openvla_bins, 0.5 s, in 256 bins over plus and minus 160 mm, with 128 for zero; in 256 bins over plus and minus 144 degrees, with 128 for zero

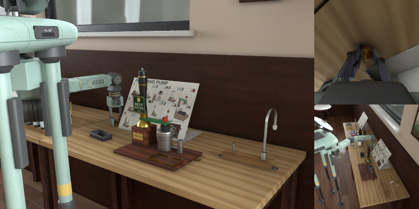R -234 98 1820, 2 97 22, 93 -10 35, 30. Base. Camera 522, -2 -97 -23

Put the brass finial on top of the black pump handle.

130 92 99 128 119 126 43 128 128 128
